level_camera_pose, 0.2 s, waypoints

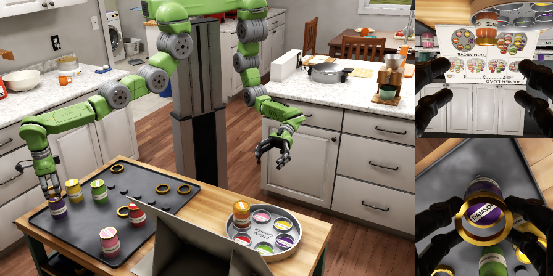R -607 758 1092, 0 100 0, -45 0 89, 39, tips 19 -27 146, 18 28 146, -18 28 146, -18 -28 146. L 197 724 1184, -53 34 -78, 83 0 -56, 67, tips 19 42 146, 18 -41 147, -18 -42 146, -18 42 146. Base. Camera 883, -2 46 89, 100 5 0
R348689523500600500455500589039t500500500i500500500m500500500r500500500 L549681546447534422583500444067t500500500i500500500m500500500r500500500 B500500500

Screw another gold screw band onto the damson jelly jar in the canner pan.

R349692523500600500455500589024t499529488i502458478m502458479r502542480 Lt500500501m500500499
